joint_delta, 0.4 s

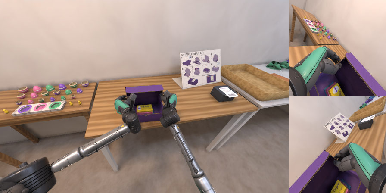R joints 12 2 -21 103 -41 -46 121, 611 -104 158, 83 45 -34, 48 -88 2, 0, tips 17 41 123, 22 56 127, 3 54 126, -12 58 120, -27 50 108. L joints 37 24 -60 101 -35 -87 159, 584 103 156, 92 -21 -33, -23 -97 -2, 0, tips 17 -43 123, 22 -59 126, 5 -58 127, -12 -53 120, -27 -49 109. Torso joints 277. Base. Head 0 35. Camera 125 1 561, 76 0 -65, 0 -100 0

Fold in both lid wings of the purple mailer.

R489580451501510495581500t503527486i497474489m501492496r500500500l500500500 L441504516509468535506500t503474486i498522491m500513494r500502500l500500500 B500500500 E501501
